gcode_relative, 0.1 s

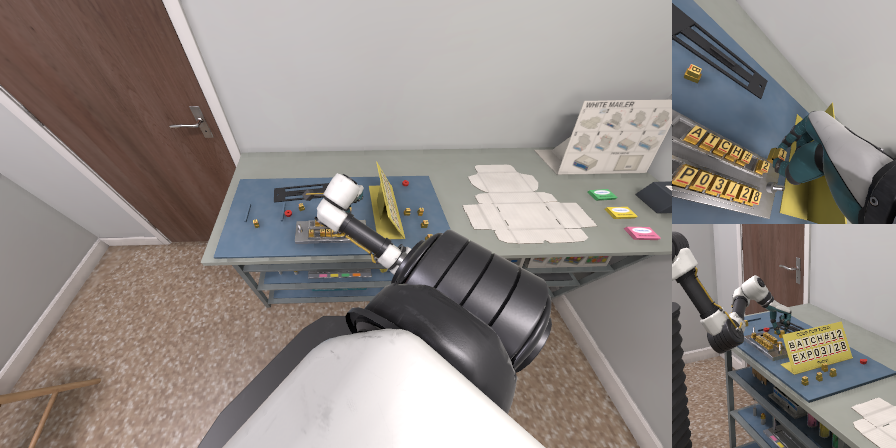R 368 -459 955, -13 -13 -98, 63 -77 2, 4, tips 15 33 124, 16 59 125, 7 45 63, -10 43 55, -22 42 51. Base. Head -46 53. Camera 42 -58 1548, 42 -43 -80, -72 -70 0

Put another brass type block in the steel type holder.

G91 G1 X0.0 Y3.3 Z-3.4 A-0.1 B-0.2 C1.1 S0.0
